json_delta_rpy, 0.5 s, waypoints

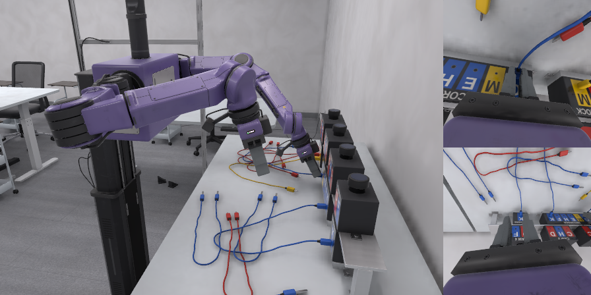R 499 -375 1117, 29 7 -95, -24 97 -1, 26. L 663 68 905, 47 0 -88, 0 100 0, 13. Base. Camera 561 -1086 1446, -20 91 -37, 98 21 -1

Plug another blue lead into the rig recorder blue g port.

{"right": {"position": {"x": 6.0, "y": -1.1, "z": -3.1}, "rotation": {"roll": 0.1, "pitch": 0.3, "yaw": 0.0}}, "left": {"position": {"x": 4.0, "y": -0.1, "z": -4.0}, "grip": 0.00}, "base": {"forward": 0.6, "left": 0.0, "turn_left": 0.0}}
